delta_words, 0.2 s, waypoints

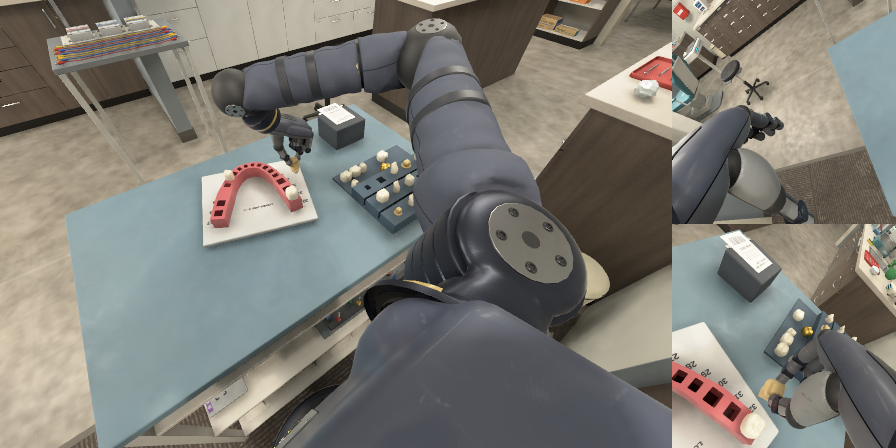R -101 419 532, 0 100 -1, 74 0 68, 5, tips 15 32 124, 16 58 125, 7 45 62, -11 43 56, -22 42 51. L -470 256 -9, 0 100 0, 78 0 -62, 96, tips 15 12 123, 21 -106 124, 4 -106 125, -13 -107 122, -28 -104 102. Base. Head -52 52. Camera 567, 0 79 62, 100 0 0

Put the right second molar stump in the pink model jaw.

R left 21 down 8 near 5 cw 7 close 5t501514496i502487495m500500500r500500500l501499501 L away 1 tipaway 0 B500500500
